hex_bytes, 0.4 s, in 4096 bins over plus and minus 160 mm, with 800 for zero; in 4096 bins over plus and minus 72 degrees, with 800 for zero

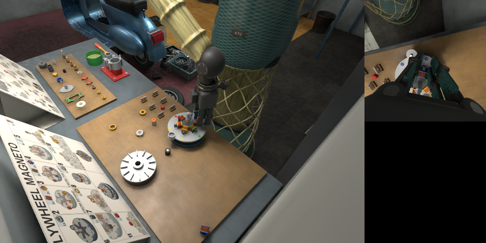R 91 568 535, 1 100 0, 21 0 -98, 21. Base. Camera 655, 2 74 67, 100 -3 0

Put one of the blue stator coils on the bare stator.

7FF7F87FE8057F97FFB8A800800800
